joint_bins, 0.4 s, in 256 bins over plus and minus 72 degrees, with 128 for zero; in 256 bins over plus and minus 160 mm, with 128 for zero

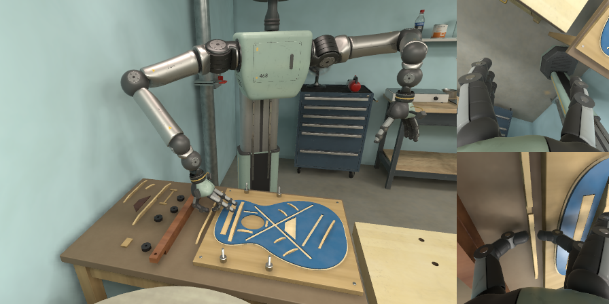R joints 60 74 -113 111 -30 -14 49, 338 -325 15, 10 25 -96, 39 88 27, 13, tips 0 -16 129, 23 102 130, 0 15 130, -23 102 129. L joints 133 81 -137 126 -84 3 -137, 371 414 276, -1 1 -100, 0 -100 -1, 126, tips 0 76 145, 23 -74 147, 0 -74 147, -23 -74 147. Torso joints 929. Base. Camera 1226 -391 670, -90 15 -41, 17 98 -3

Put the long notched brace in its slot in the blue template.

127 128 128 127 130 128 127 22 128 130 128 128 128 128 128 126 128 128 128 128 128 128 128 128 128 128 128 255 128 128 128 128 128 128 128 128 128 128 128 128 128 128 128 128
